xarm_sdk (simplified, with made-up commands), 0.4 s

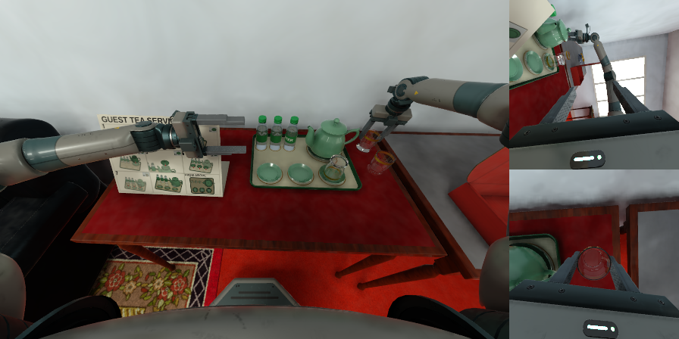R 765 -550 69, 20 -5 -98, -26 -97 0, 69. L 506 36 285, 1 -100 0, 0 0 100, 90. Base. Head 0 50. Camera 133 0 589, 64 0 -77, 0 -100 0
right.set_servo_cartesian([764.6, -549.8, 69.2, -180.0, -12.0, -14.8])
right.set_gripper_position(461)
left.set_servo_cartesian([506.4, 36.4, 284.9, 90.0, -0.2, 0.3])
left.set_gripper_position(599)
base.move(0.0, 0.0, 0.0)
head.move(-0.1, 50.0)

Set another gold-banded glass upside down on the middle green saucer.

right.set_servo_cartesian([764.2, -547.5, 126.6, -175.1, -11.7, -15.1])
right.set_gripper_position(394)
left.set_servo_cartesian([506.8, 35.9, 284.7, 89.9, -0.1, 0.3])
base.move(-0.1, 0.0, 0.0)
